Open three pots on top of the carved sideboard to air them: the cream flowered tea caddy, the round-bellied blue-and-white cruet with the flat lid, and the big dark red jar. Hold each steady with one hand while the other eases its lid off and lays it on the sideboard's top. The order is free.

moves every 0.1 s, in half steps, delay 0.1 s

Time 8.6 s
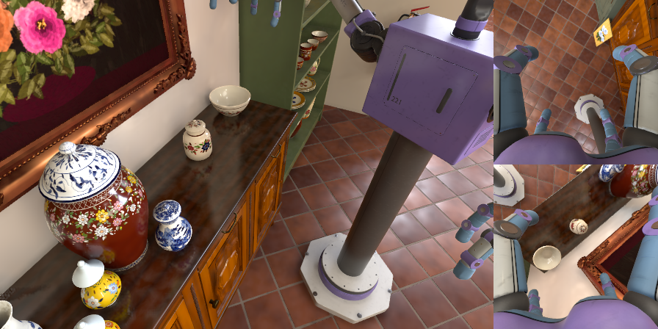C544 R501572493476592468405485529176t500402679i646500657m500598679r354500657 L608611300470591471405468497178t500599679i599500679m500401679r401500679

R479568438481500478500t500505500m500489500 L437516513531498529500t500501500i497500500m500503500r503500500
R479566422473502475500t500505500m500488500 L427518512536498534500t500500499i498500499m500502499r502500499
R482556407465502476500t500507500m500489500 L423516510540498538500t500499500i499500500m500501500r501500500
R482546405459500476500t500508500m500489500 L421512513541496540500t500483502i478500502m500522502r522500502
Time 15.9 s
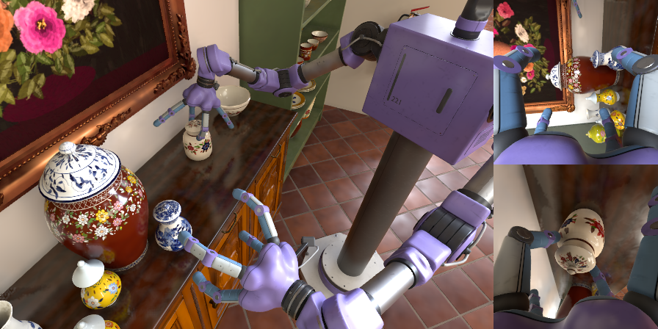C544 R455667472472595488539500408085t500448679i646500658m500552679r354500658 L490630330427510568553570547173t500596679i596500679m500404679r404500679

Rt500504500m500496500
hold
Rt500504500m500496500
Rt500504500m500496500
Rt500504500m500496500
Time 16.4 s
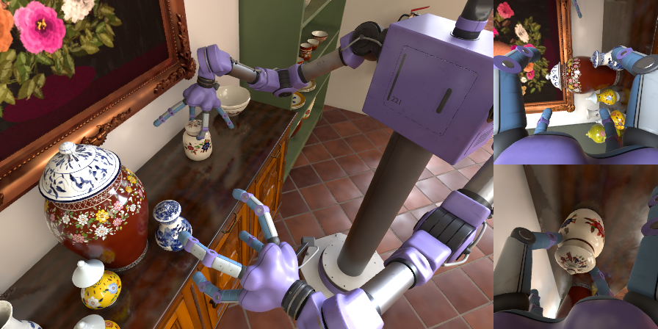C544 R455667472472595488539500408078t500452679i646500658m500549679r354500658 L490630330427510568553570547173t500596679i596500679m500404679r404500679

Rt500504500m500496500
Rt500504500m500496500
Rt500504500m500496500
Rt500504500m500496500
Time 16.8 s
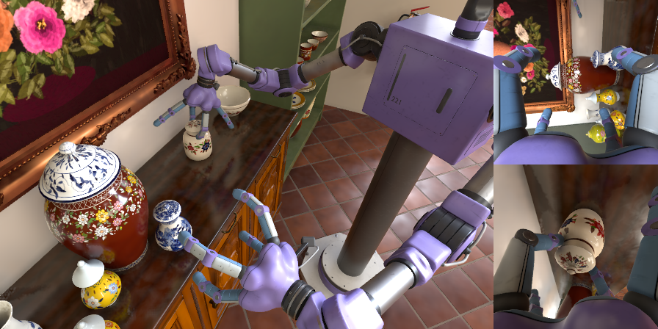C544 R455667472472595488539500408068t500457679i646500658m500544679r354500658 L490630330427510568553570547173t500596679i596500679m500404679r404500679

Rt500499500m500496500
Rt500505498i499500501m500492498r501500501
Rt500517493i494500505m500477490r506500505
Rt500528487i492500506m500463481r508500506
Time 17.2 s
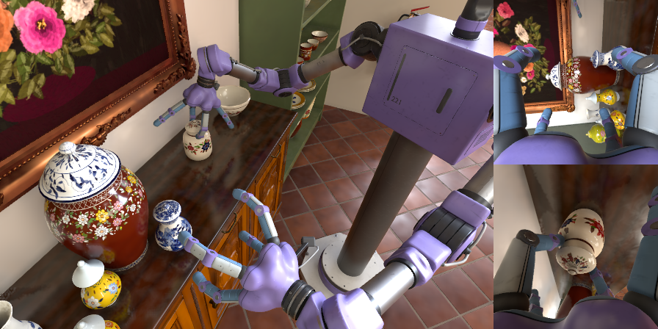C544 R455667472472595488539500408064t500458679i646500658m500541679r354500658 L490630330427510568553570547173t500596679i596500679m500404679r404500679

Rt500530485i492500506m500460478r508500506
Rt500530485i492500506m501460478r508500506
Ri492500505r508500505
Ri492500505r508500505
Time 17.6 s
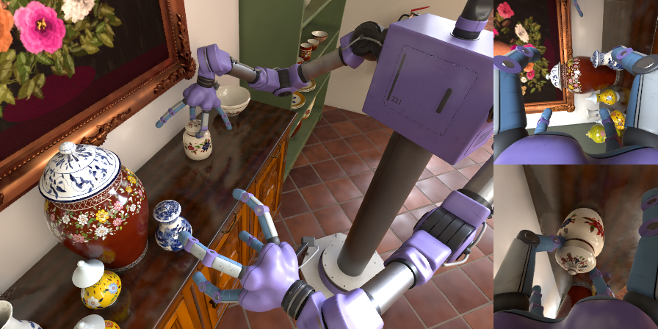C544 R455667472472595487539499408060t500460678i636500665m500540678r364500665 L490630330427510568553570547173t500596679i596500679m500404679r404500679

Ri492500505r508500505
Ri492500505r508500505
Rt500529486i492500504m499460478r508500504
Ri492500504r508500504
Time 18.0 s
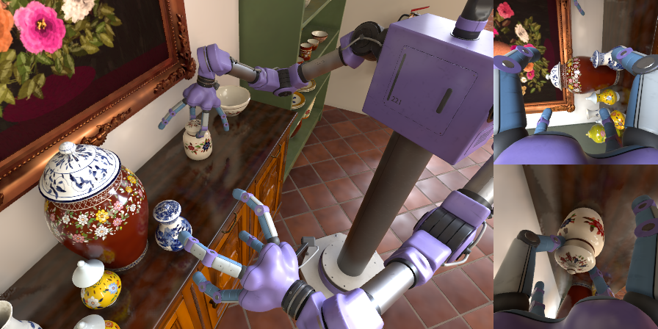C544 R455667472472595487539499408060t500460678i626500671m501540678r374500672 L490630330427510568553570547173t500596679i596500679m500404679r404500679

Ri493500504r507500504
hold
hold
R506486503
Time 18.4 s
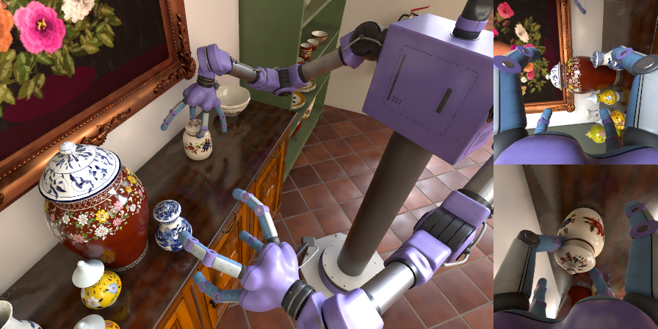C544 R455667472472595487539499408060t500460678i618500676m501540678r382500676 L490630330427510568553570547173t500596679i596500679m500404679r404500679

R515468504
R528454501502496502500t500528486i499500500m497459477r501500500
R533448490500488500500
R516454462500480500500
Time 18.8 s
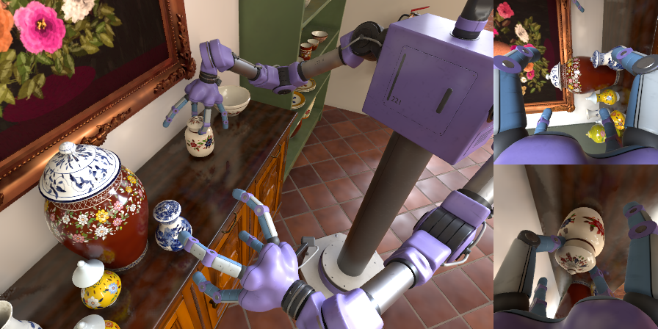C544 R458662472472595487540500408060t500461678i616500677m502540678r384500677 L490630330427510568553570547173t500596679i596500679m500404679r404500679

R493460432502472500500
R478468410502468500500
R473472404500468500500
R475472404500470502500
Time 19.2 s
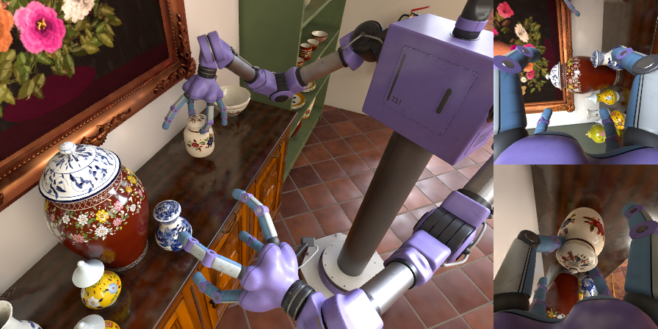C544 R458654460475595483556500417060t500461678i616500677m501540678r385500677 L490631330427510567553570547173t500596679i596500679m500404679r404500679

R475468404500472502500
R477464402500472502500
R481460401498472502500
R487456401498474502500
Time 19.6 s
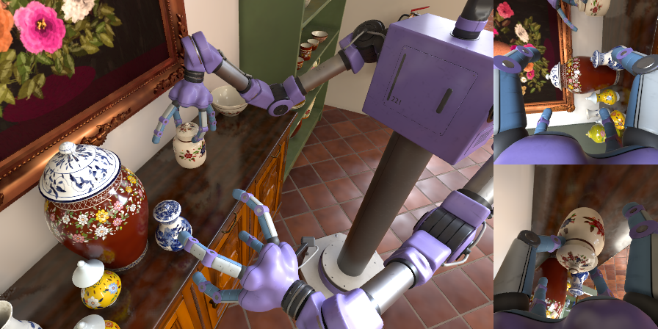C544 R453649440479595478573500431060t500461678i616500677m501540678r385500677 L490630330427510568553570547173t500596679i596500679m500404679r404500679

R492450404498478502500
R496446406500478502500
R500440407500480502500
R508436409498482500500
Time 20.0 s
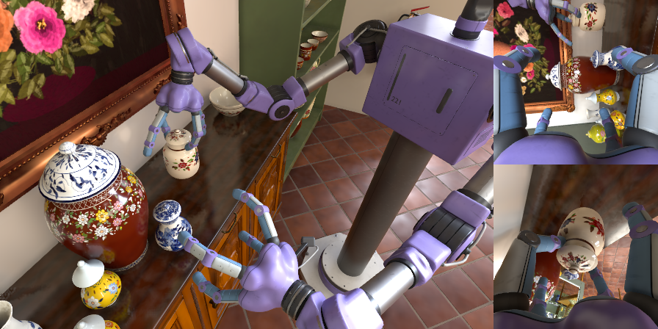C544 R451640419484595474584500446060t500461678i616500677m501540678r385500677 L490630330427510568553570547173t500596679i596500679m500404679r404500679

R514434410498486500500
R519432413500490502500
R523430415m496459476
R527432415498502502500
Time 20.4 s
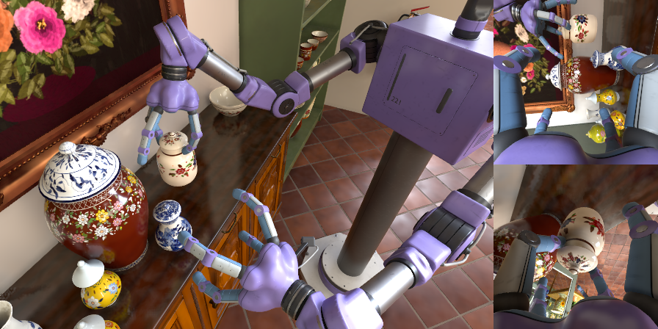C544 R453627400487595473589500455060t500461678i616500677m501540678r384500677 L490630330427510568553570547173t500596679i596500679m500404679r404500679

R529440414498510502500
R528452410500516500500
R526464409500520500500
R522480407498522502500
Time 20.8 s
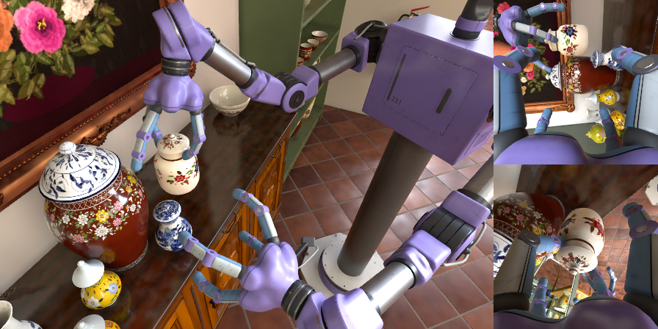C544 R459615382485595474586500450060t500461678i616500677m500540678r384500677 L490630330427510568553570547173t500596679i596500679m500404679r404500679

R518496409498522502500 L498500502
R513508420498520500500 L487502511
R507512433498518500500 L474504523
R503514451498514502500 L467504532
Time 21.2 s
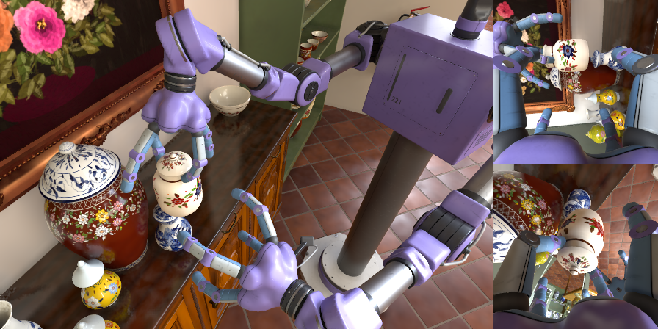C544 R463614363481596477578500437060t500461678i616500677m499540678r384500677 L489631331427510568553570547173t500596679i596500679m500404679r404500679

R500512466498510502500 L467504532
R500506482 L469504530
R500500496498502500500 L475502525
L486502516
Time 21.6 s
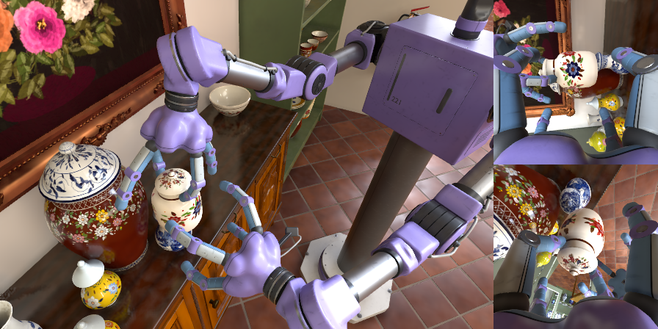C544 R463617355479595478573500431060t500461678i616500677m499540678r384500677 L482632337427510568553570547173t500596679i596500679m500404679r404500679

L495500507
hold
Rm499459476
hold
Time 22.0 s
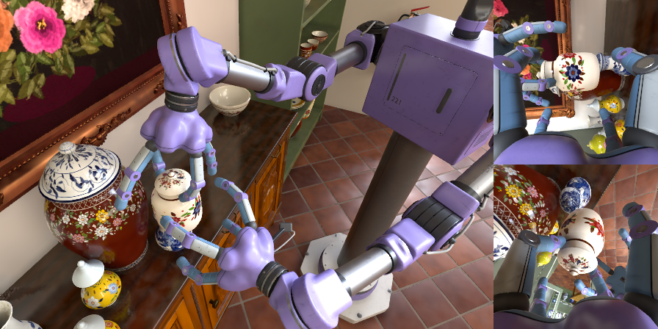C544 R463617355479595478572500431060t500461678i616500677m499540678r384500677 L480632339427510568553570547173t500596679i596500679m500404679r404500679

L495502507502500502500
L480508518504500504500
L467510530504500504500
L460508537505500506500
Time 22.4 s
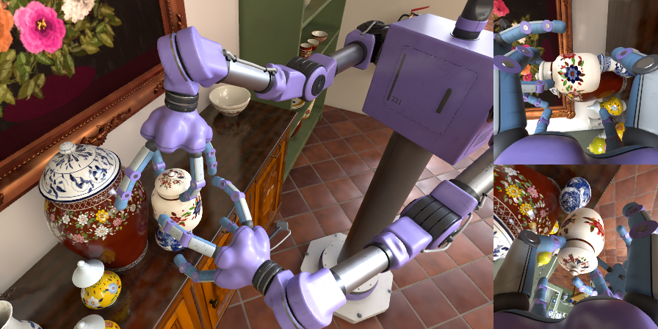C544 R463617355479595478572500431060t500461678i616500677m500540678r384500677 L477633342427508568552570548173t500596679i596500679m500404679r404500679

L458506539505500506500
L456508541504500502500
L460504537
L469500530
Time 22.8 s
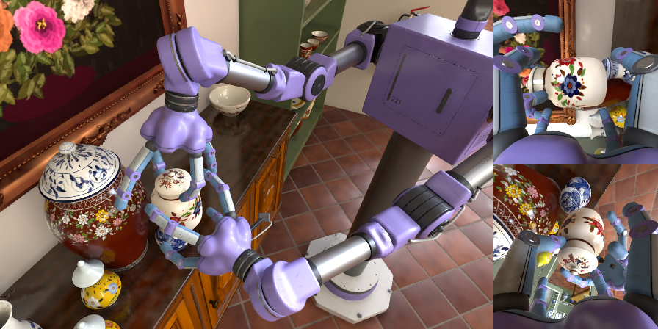C544 R463617355479595478572500431060t500461678i616500677m500540678r384500677 L468634350427504569551570550173t500596679i596500679m500404679r404500679

L480500518
L491500509
hold
hold
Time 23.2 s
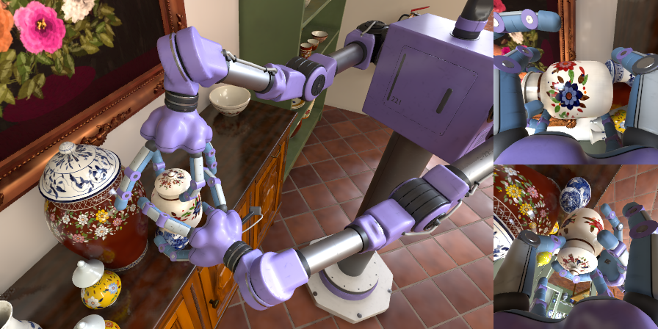C544 R463617355479595478572500431060t500461678i616500677m500540678r384500677 L464634354427504568551570550173t500596679i596500679m500404679r404500679

hold
Lt500494500i495500500m500505500r505500500
L500500500498500500500
Lt500495500i495500500m500505500r505500500
Li495500500m500505500r505500500
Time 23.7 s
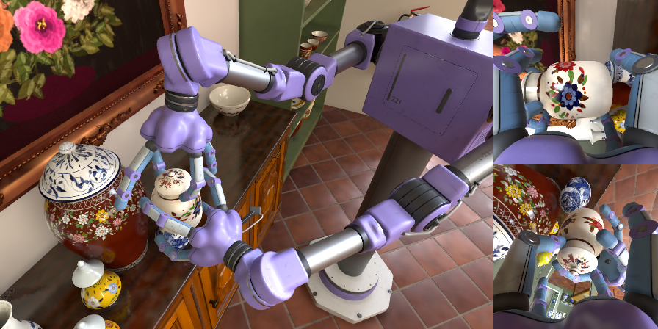C544 R463617355479595478572500431060t500461678i616500677m500540678r384500677 L464634354427504568551570550165t500592679i593500679m500407679r407500679

Li495500500m500505500r505500500
Lt500498500i495500500m500505500r505500500
Lt500497500i495500500m500505500r505500500
Lt500497500i495500500m500505500r505500500
Lt500496500i495500500m500505500r505500500
Rt500527487m497458476 Lt500496500i495500500m500505500r505500500
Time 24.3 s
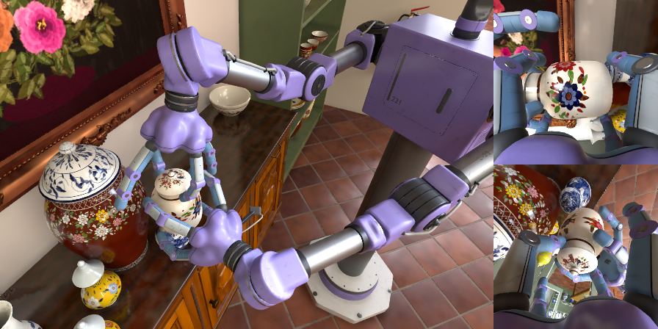C544 R463617355479595478572500431060t500461678i616500677m500540678r384500677 L464634354427505568551570550150t500587679i583500679m500417679r417500679

Lt500496500i495500500m500505500r505500500
Lt500496500i495500500m500505500r505500500
Lt500496500i495500500m500505500r505500500
Lt500496500i495500500m500505500r505500500
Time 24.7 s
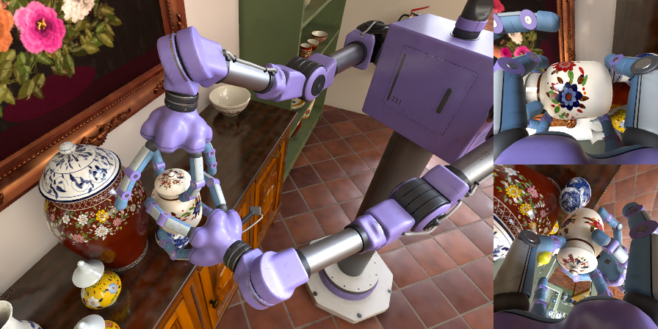C544 R463617355479595478572500431060t500461678i616500677m500540678r384500677 L464634354427505568551570550139t500582679i577500679m500423679r422500679

Lt500496500i495500500m500505500r501500500
Lt500501500i499500500m500505500
Lt500501500m500505500
Lm500505500
Lm500501500
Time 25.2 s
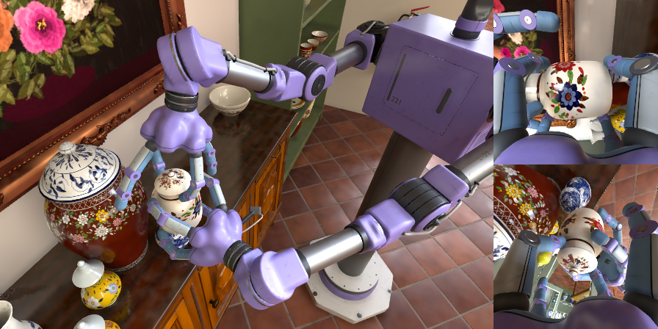C544 R463617355479595478572500431060t500461678i616500677m500540678r384500677 L464634354427505568551571550132t500581679i576500679m500430679r423500679

Lt500486500i482500499m500517498r518500499
Lt500473498i464500494m500534493r536500495
Lt500464494i451500487m500547486r549500488
hold
Li453500488r547502489
Lm501546486r546503489
Lr546504489
hold
R500500500t500521491m498467483
Rt500507498m499488496
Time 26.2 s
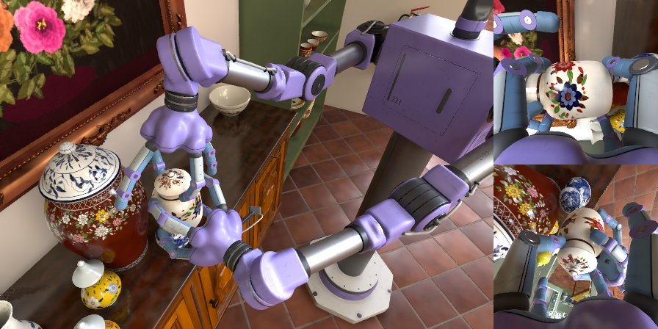C544 R463617355479595478573500431060t500461678i616500677m500540678r384500677 L464634354427505568551571549126t500578679i573500679m499432679r427498679

Rt500499500m500501500
Rt500497500m500503500
Rt500496500m500505500 Lm503545486r546504489
Rt500483500i514500493m500517500r486500493
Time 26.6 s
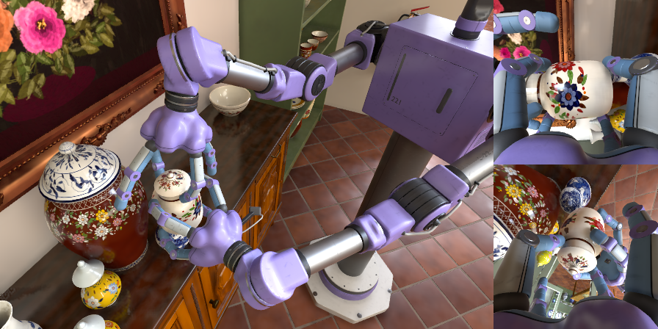C544 R463617355479595478572500431066t500458678i616500677m500543679r384500677 L464635354427505568551570549126t500578679i572500679m498433678r427499679

Rt500481500i517500491m500520500r483500491 L500494500
Ri517500490m500515500r483500490
Ri516500489m500506500r484500489
Ri513500490r487500490
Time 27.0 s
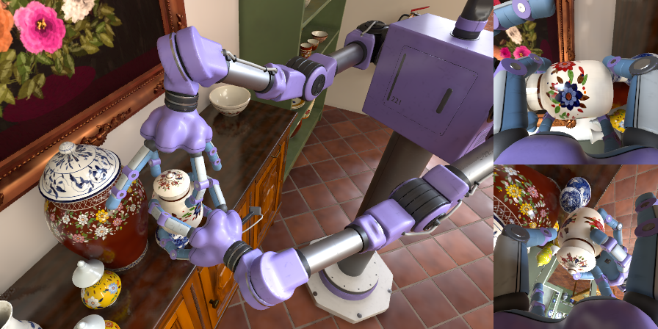C544 R463617355479595478572500431104t500439679i633500667m500562679r367500667 L464635354427505568551570550126t500579679i572500679m499433678r427499679

Ri509500493r491500493 Li454499488m505544487r546505489
Ri505500496r495500496
hold
Rr499500499
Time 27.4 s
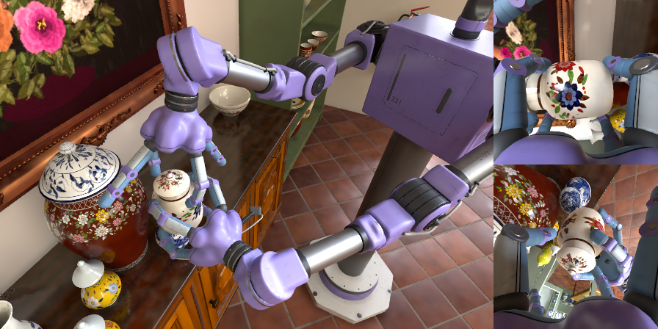C544 R463617355479595478572500431105t500438679i646500658m500562679r354500658 L464635354427505568551570550126t500579679i572500679m499433678r427499679

hold
hold
R502500502r498500498
R509502509
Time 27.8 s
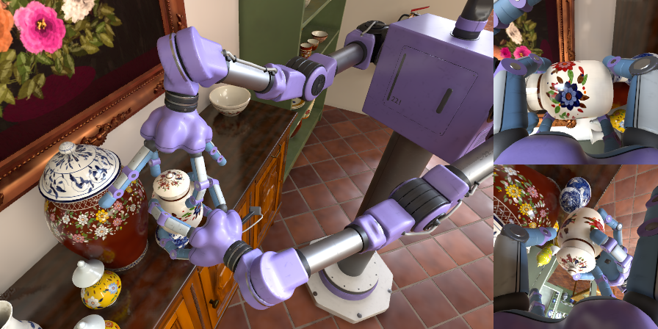C544 R463617355479595478572500431105t500438679i646500658m500562679r356500659 L464635354427505568551570550126t500579679i572500679m499433678r427499679

R513502513
R511490509498500502500 Lm506544487r546506489
R508476501497500506500
R506470497495500511500
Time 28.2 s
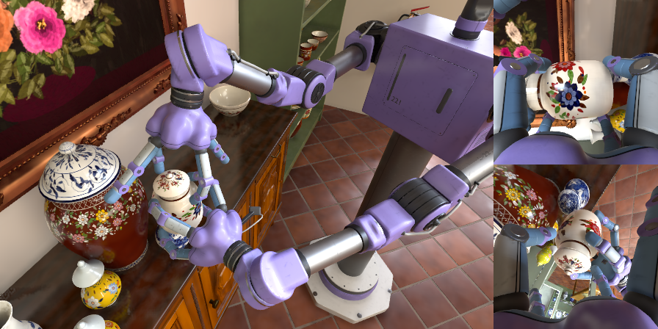C544 R465616356477595477572500431105t500438679i646500658m500562679r356500659 L464635354427505568551570550126t500579679i572500679m499433678r427499679

R506470497495500513500
R506470497497500512500
R506474497499500510500
R502484500499500506500 Lm507543487r546506489
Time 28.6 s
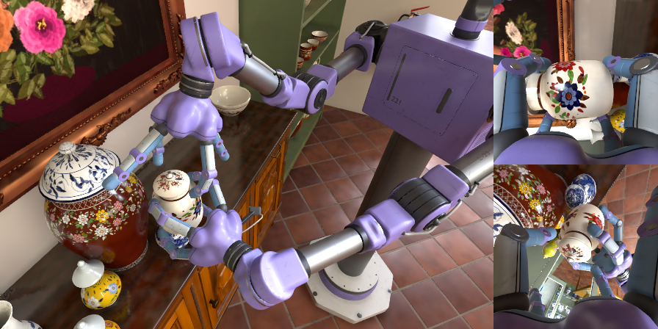C544 R466609356469592474572505431105t500438679i646500658m500562679r356500659 L464635354427505568551570549126t500579679i572500679m499433678r427499679

hold
hold
hold
R495510494500500498500t500505500m500494500r498500498
R489520489500500496500t500511500m500488500 Li453499488m508543487r545507489
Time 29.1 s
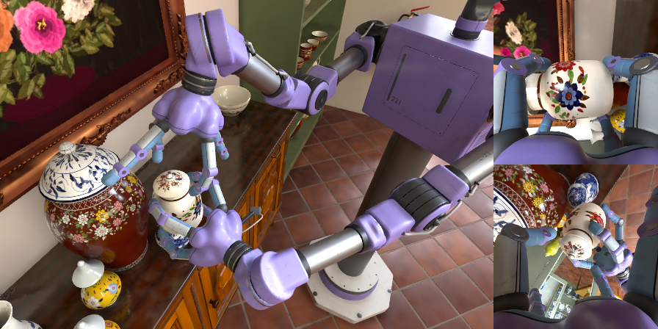C544 R466608356468591473572505431105t500438679i646500658m500562679r356500659 L464635354427505568551570550126t500579679i572500679m499433678r427499679

R485524488500500496500t500511500m500488500
R489518491500500496500t500511500m500488500
R493510495t500511500m500488500
R498504498t500511500m500488500
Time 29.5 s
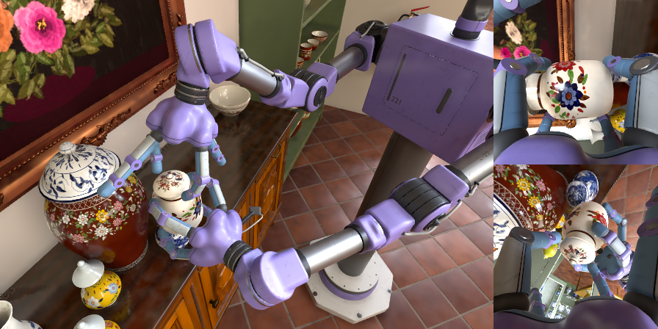C544 R464613353471592474572503431079t500451679i646500658m500549679r357500660 L464635354427505568551570550126t500579679i572500679m499433678r427499679

Rt500501500m500496499
Rt500506497i498500502m500488495r500500499
Rt500511494i494500505m501480491r504500503
Rt500514494i490500508m500479491r507500505
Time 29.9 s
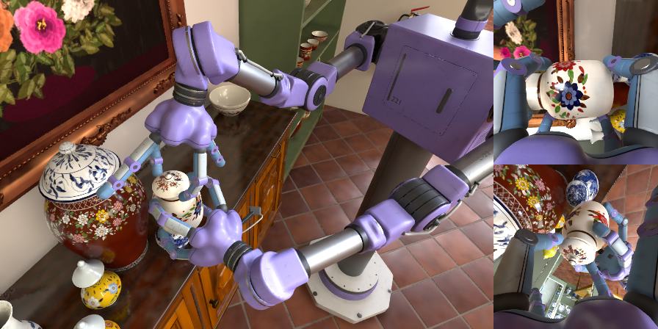C544 R463613353471592473572503431072t500454679i645500658m500546679r358500661 L464635354427505568551570550126t500579679i572501679m499433678r427500679

Rt500515495m500479492r506500505
Ri492500506r504500503 Lr545508489
Ri492500506
Rt500515495i492500505r502500501
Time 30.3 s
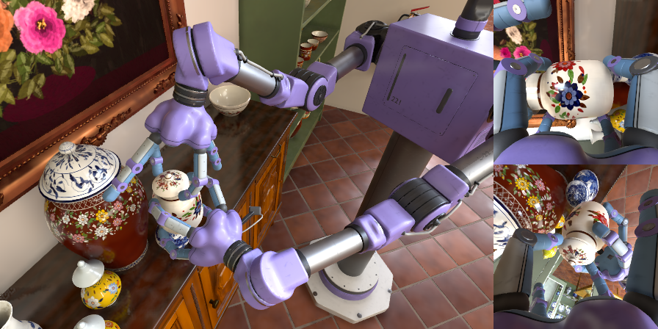C544 R463613353471592473572503431070t500454678i635500666m500544678r368500669 L464635354427505568551570549126t500579679i572501679m499434678r427500679

Ri493500505 Li453498487m509542487
Ri495500503r502500501
Ri496500502r504500502
Ri500500499m501480493r505500503
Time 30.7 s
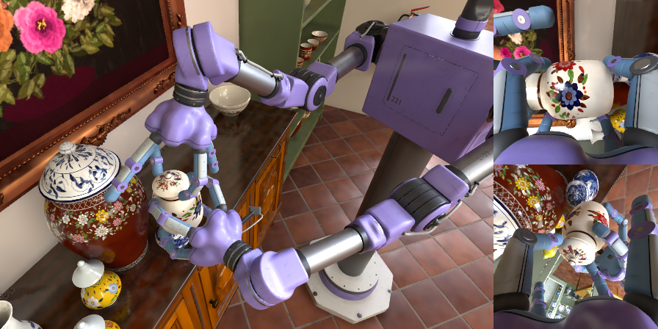C544 R463613353471592473572503431070t500454678i627500672m500544678r371500671 L464635354427505568551570549126t500579679i572501679m499434678r427500679

Ri498500501r505500503
Ri495500502r505500503
hold
hold
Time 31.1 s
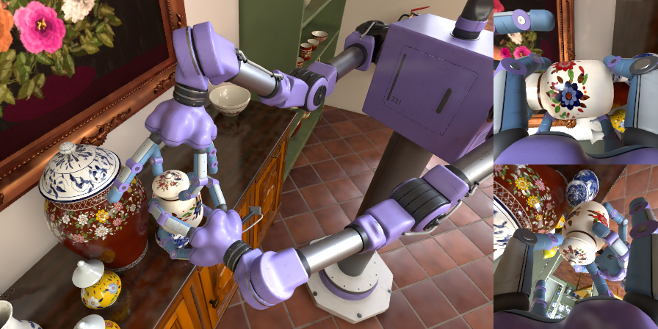C544 R463613353471592473572503431070t500455678i623500674m500545679r377500674 L464635354427505568551570549126t500579679i572501679m499434678r427500679

R500492500i495500502m500479492r501500500 Li452498487m509542488r544509489
R500482500
R500472500
R502470500r503500501
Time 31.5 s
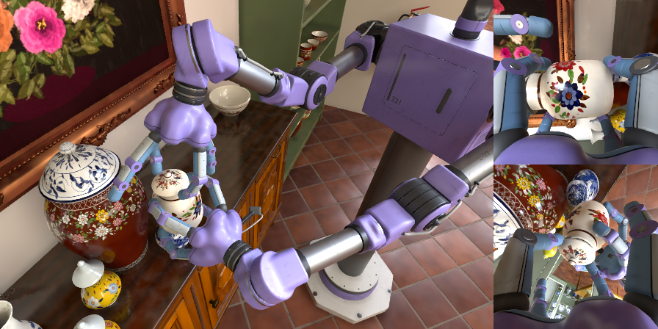C544 R463611353471592473572503431070t500455678i617500676m500545679r379500675 L464634354427505568551570549126t500579679i572501679m499434678r427500679

R502466500
R502470500r504500501
R500480500
Lm510541488
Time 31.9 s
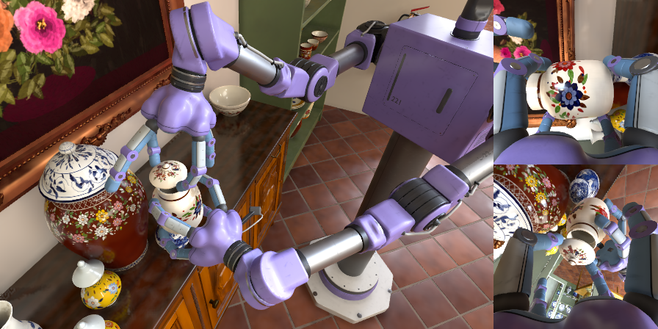C544 R463605353471592473572503431070t500455678i616500677m500545679r383500676 L464634354427505568551570550126t500579679i572501679m499434678r427500679

hold
hold
R500498514498504500500
R499498530496508500500
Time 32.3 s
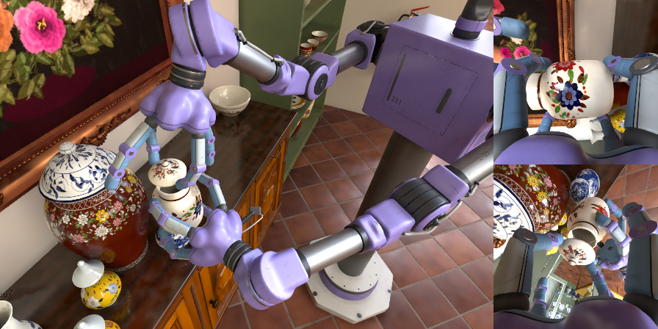C544 R463604353471592473572503431070t500455678i616500677m500545679r384500676 L464635354427505568551570550126t500579679i572501679m499434678r427500679

R497502549494514501500
R499506561494518499500
R501514578498522498500
R502522592500524500500
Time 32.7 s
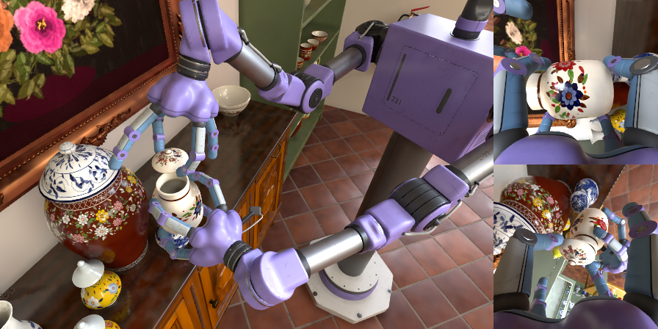C544 R463605364467590473564500423070t500455678i616500677m500545679r384500676 L464635354427505568551570550126t500579679i572501679m499434678r427500679

R506538594502526500500
R508556590502526498500
R513574579502524498500 Lm511541488r543510489
R520588568502520498500
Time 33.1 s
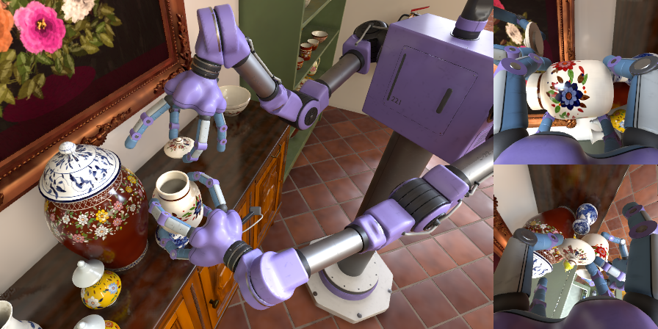C544 R464614384462590478549500413070t500455678i616500677m500545678r384500676 L464635354427505568551570550126t500579679i572501679m499434678r427500679

R525596562502520498500
R527598559502520498500
R533596563504520498500
R537594564504518498500
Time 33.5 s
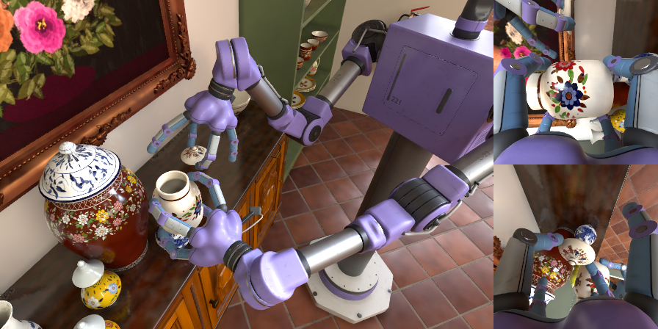C544 R470633397460590484536499407070t500455678i616500677m500545679r384500676 L464635354427505568551570549126t500579679i573501679m500434678r427500679

R543588566502518498500
R546584569502520498500
R550578573502520498500
R552576575502518498500
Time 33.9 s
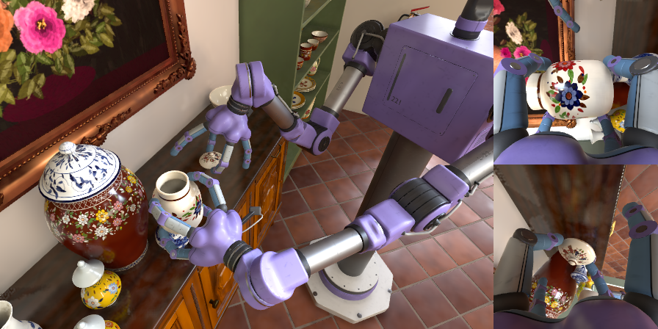C544 R479651412458590490523499403070t500455678i616500677m500545679r384500676 L464634354427505568551571549126t500579679i573501679m500434678r427500679

R555570578502516498500
R555566582502516498500
R556564586502516498500
R554562587502512498500
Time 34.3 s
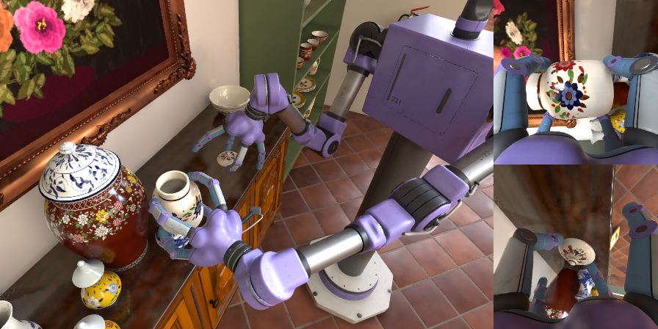C544 R491665429457590495511499401070t500455678i616500677m500545679r384500676 L464634354427505568551570549126t500579679i573501679m500434678r427500679

R550560589504510500500 Li451498486m512540488r543511489
R546562586504508500500
R539566562500506496500
R530568535497504494500
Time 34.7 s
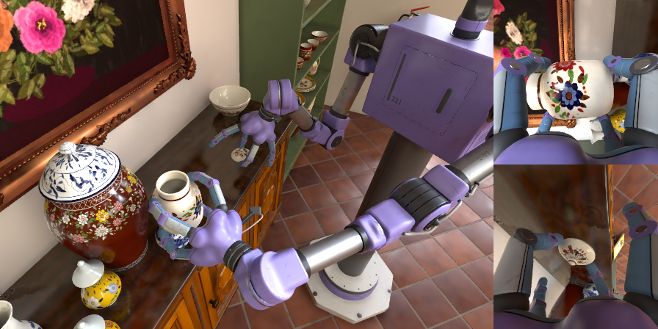C544 R501678448457590499504501400070t500455678i616500677m500545678r384500676 L464634354427505568551571549126t500579678i573501679m500434678r427500679

R514562515
R501552506502500500500
R496538502
R498528502
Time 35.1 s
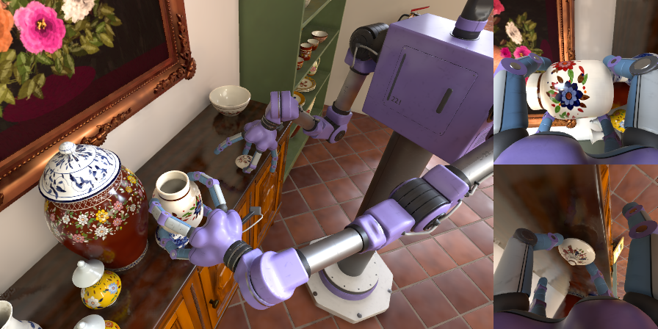C544 R503691451458591499503500400070t500455678i616500677m500545678r384500676 L464635354427505568551570550126t500579678i573501679m500434678r427500679

R500514500
Rm501479493r500500501
hold
hold
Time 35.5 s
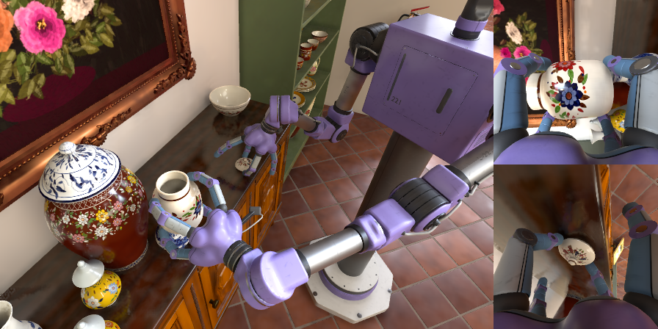C544 R503693451458591499503500400070t500455678i616500677m500545679r383500677 L464635354427505568551570550126t500579678i573501679m500434678r427500679

Rt500511496m501484495r501500500
Rt500504499m500494499
Rt500499500m500501500r499500499
Rt500497500m500503500
Rt500496500m500505500r499500500
Rt500493500i514500493m500509500r486500493 Lm512539489r542512490
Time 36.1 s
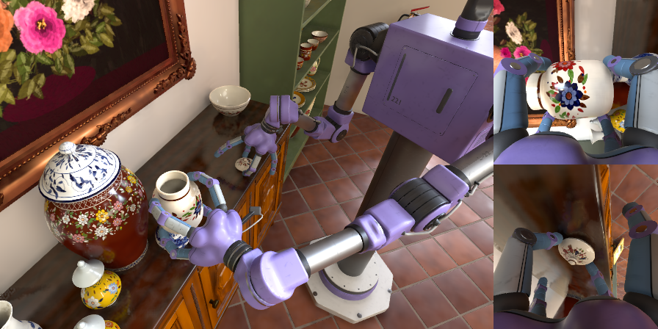C544 R503693451458591499503500400074t500452679i616500677m499546679r384500677 L464634354427505568551570550126t500579678i573501679m500434678r427500679

Rt500495500i521500489m501509500r480500488
Rt500498500i522500486m501508500r478500486
Ri513500490r485500489
Ri505500496r491500493
